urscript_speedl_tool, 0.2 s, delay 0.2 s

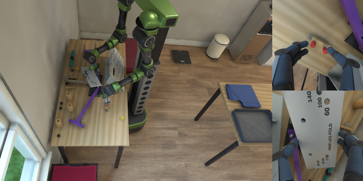R -181 1527 1206, -22 96 -17, -86 -27 -43, 98, tips 0 -57 146, 12 59 147, -12 59 147. L -38 1538 964, 1 100 -6, -47 6 88, 48, tips 0 33 145, 12 -32 147, -12 -32 147. Base. Camera 2446, 12 81 58, 99 -15 0

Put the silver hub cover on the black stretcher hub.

speedl(in_tool([0.025, -0.013, 0.066, 0.13, -0.10, 0.54]), a=5) # right
rq_move(87) # right
set_thumb([0.000, 0.000, 0.000]) # right
set_index([0.000, 0.000, 0.000]) # right
set_middle([0.000, 0.000, 0.000]) # right
speedl(in_tool([0.002, -0.008, 0.003, 0.00, 0.00, 0.00]), a=5) # left
rq_move(159) # left
set_thumb([0.000, 0.000, 0.000]) # left
set_index([0.000, 0.000, 0.000]) # left
set_middle([0.000, 0.000, 0.000]) # left
set_base([0.000, 0.000, 0.00])
